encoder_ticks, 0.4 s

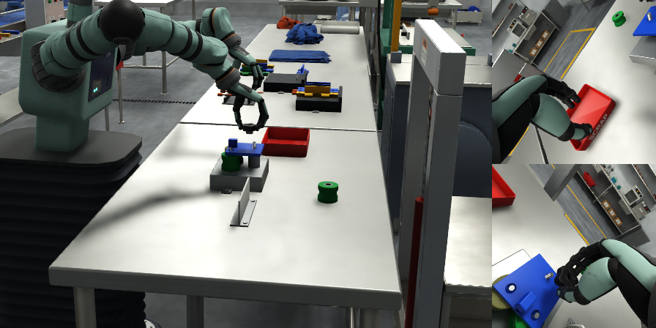R joints 118 65 -107 115 -128 61 -119, 535 -141 151, 1 0 -100, 99 15 1, 27, tips 12 18 104, 20 58 105, 5 57 105. L joints 77 65 -47 125 97 -102 92, 480 147 189, 0 0 -100, -97 24 0, 36, tips 13 -15 104, 20 -64 105, 5 -64 105. Torso joints 222. Base. Camera 777 -1846 603, -14 94 -31, 99 15 1
3386,2787,835,3352,586,2739,695,27,12,18,104,20,58,105,5,57,105,2924,2793,1509,3472,3153,884,3095,36,13,-15,104,20,-64,105,5,-64,105,222,0,0,2048

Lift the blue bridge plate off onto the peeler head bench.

3395,2932,788,3452,507,2828,777,12,15,38,99,19,46,102,6,47,102,2975,2719,1457,3453,3143,834,3192,36,13,-15,104,20,-64,105,5,-64,105,222,0,0,2048
